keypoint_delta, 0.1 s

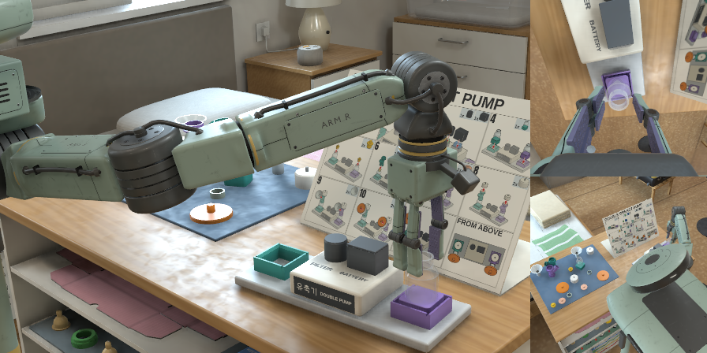R 190 519 1037, 1 100 1, 78 -1 63, 46. Base. Camera 634, -2 35 93, 100 5 0

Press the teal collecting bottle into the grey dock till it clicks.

R500501500500500501500500501 B500500500
